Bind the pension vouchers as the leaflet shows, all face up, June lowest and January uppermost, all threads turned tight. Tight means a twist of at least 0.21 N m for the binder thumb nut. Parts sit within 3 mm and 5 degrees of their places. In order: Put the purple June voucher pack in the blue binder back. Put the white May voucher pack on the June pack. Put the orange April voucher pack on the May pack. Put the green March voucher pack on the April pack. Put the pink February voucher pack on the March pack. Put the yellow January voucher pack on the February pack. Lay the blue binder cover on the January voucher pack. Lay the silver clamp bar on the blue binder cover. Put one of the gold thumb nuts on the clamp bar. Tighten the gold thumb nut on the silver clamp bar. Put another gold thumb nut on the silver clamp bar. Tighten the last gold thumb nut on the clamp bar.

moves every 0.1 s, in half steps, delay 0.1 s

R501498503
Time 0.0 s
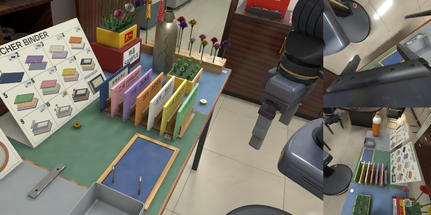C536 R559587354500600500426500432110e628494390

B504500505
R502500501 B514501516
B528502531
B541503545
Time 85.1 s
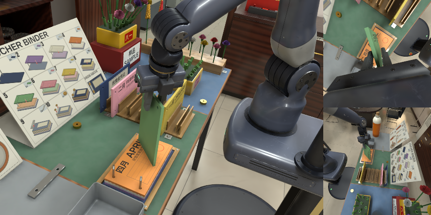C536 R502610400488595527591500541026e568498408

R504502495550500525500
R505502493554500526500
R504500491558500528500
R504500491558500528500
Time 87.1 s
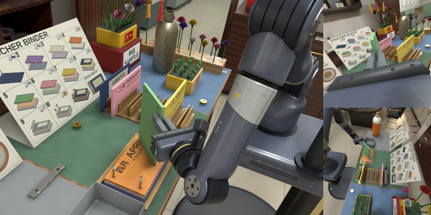C536 R505611392458500591591500542008e550532363

hold
R500490500507498494500
R499478497514494486500
R499484493522486477500
R497502486532480468500
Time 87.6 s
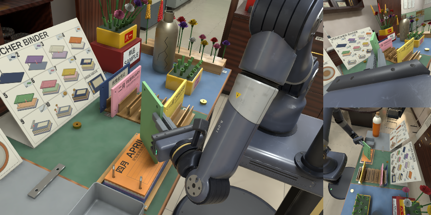C536 R505608391455497589589490544008e551531362

R497516481538478464500
R496522479541478463500
R493526475542478461500
R491530475542478461500
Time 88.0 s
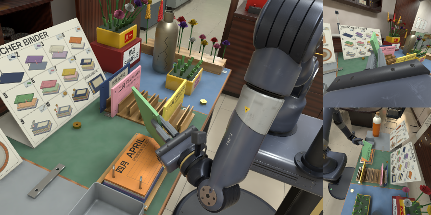C536 R504613387439488578573452550008e552538356

R491534475540478460500
R491536475537480461500
R491536475538480459500
R492536477539478457500
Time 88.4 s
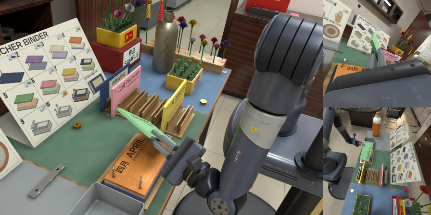C536 R502620381423488563545420540008e553544352

R495534481538480459500
R495534485536480463500
R497532486533482466500
R500528489529484471500
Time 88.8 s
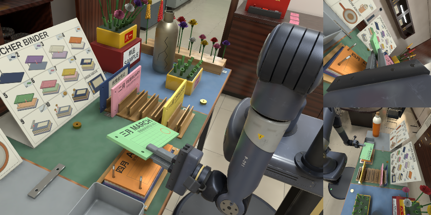C536 R500628376412497547513403519008e554545351

R501526492523486479500
R501526496517490485500
R503516499510496491500
R502504501
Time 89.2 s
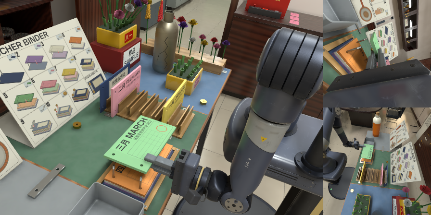C536 R500634374408504539497400503008e554547350

hold
hold
R499500502502500501500
hold
hold
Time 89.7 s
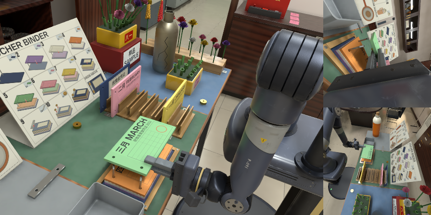C536 R500635374408504539496400502008e554548350

hold
R502500501
R502504501
R503508499
R501508498
